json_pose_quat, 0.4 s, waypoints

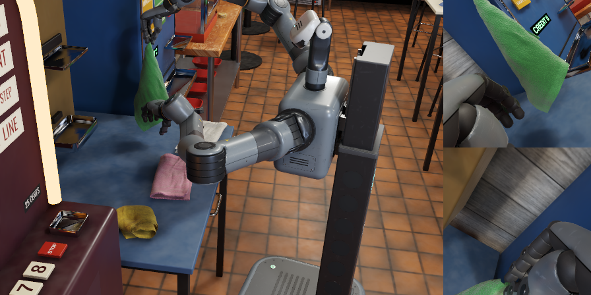R 661 -103 1126, 13 1 -99, 99 3 13, 0, tips 17 37 124, 24 53 125, 6 50 126, -13 48 121. L 544 79 900, 32 -24 -92, -72 56 -40, 46, tips 17 -16 123, 26 -78 125, 6 -78 125, -15 -79 121. Base. Camera -198 1521 1705, 29 -83 -48, -94 -35 3
{"right": {"position": [0.661, -0.103, 1.126], "rotation": [0.044, 0.694, 0.717, 0.048], "gripper": 0.000, "thumb": [0.017, 0.037, 0.124], "index": [0.024, 0.053, 0.125], "middle": [0.006, 0.050, 0.126], "ring": [-0.013, 0.048, 0.121]}, "left": {"position": [0.544, 0.079, 0.900], "rotation": [0.094, -0.432, 0.878, -0.182], "gripper": 0.046, "thumb": [0.017, -0.016, 0.123], "index": [0.026, -0.078, 0.125], "middle": [0.006, -0.078, 0.125], "ring": [-0.015, -0.079, 0.121]}, "base": [0.000, 0.000, 0.000]}

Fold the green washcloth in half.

{"right": {"position": [0.656, -0.102, 1.141], "rotation": [0.047, 0.689, 0.721, 0.053], "thumb": [0.021, 0.074, 0.106], "index": [0.022, 0.031, 0.115], "middle": [0.006, 0.037, 0.119]}, "left": {"position": [0.542, 0.076, 0.900], "rotation": [0.097, -0.425, 0.879, -0.191], "thumb": [0.017, -0.016, 0.124], "index": [0.026, -0.079, 0.125]}}
